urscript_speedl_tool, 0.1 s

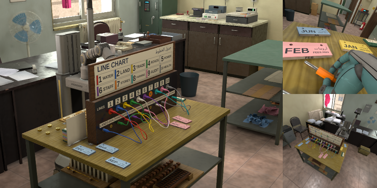R -81 938 2627, -21 88 42, 89 0 46, 2, tips 15 28 89, 15 49 91, 6 37 58. Base. Camera 942, 0 32 95, 100 1 0

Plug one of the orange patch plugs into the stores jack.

speedl(in_tool([0.041, -0.008, -0.107, -0.11, -0.04, 0.04]), a=5)
rq_move(255)
set_thumb([0.000, 0.000, 0.000])
set_index([0.000, 0.000, 0.000])
set_middle([0.000, 0.000, 0.000])
set_base([0.000, 0.000, 0.00])
